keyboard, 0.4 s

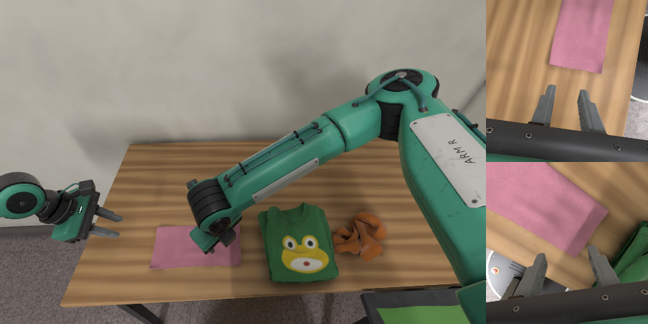R -56 555 266, 0 99 16, 70 -12 71, 55. L -324 534 289, 44 88 17, 9 15 -98, 30. Base. Head -3 46. Camera 1434, 0 72 69, 100 0 0

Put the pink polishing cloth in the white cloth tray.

R> a30 f1 w15 k3 e15 j1 z12 L> a20 r20 w32 k1 q2 l10
